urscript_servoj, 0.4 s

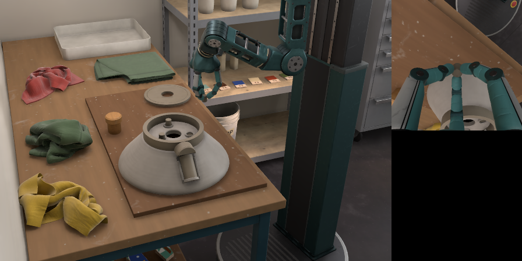R joints 18 -8 128 -41 -105 -119, 290 -143 950, 0 -1 -100, 9 100 -1, 13, tips 0 -14 152, 13 8 152, -13 8 152. Torso joints 788. Base. Camera 1088 1117 1673, -45 -74 -50, -86 52 0
servoj([0.3152, -0.1470, 2.2407, -0.7131, -1.8311, -2.0797])
rq_move(232)
set_thumb([0.000, -0.014, 0.152])
set_index([0.013, 0.008, 0.152])
set_middle([-0.013, 0.008, 0.152])
set_torso([0.788])
set_base([0.000, 0.000, 0.0000])

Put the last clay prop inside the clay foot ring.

servoj([0.1005, -0.0753, 2.2870, -0.6792, -1.8501, -2.2448])
rq_move(255)
set_thumb([0.000, -0.008, 0.150])
set_index([0.006, 0.004, 0.148])
set_middle([-0.005, 0.003, 0.148])
set_base([0.000, 0.000, -0.0004])
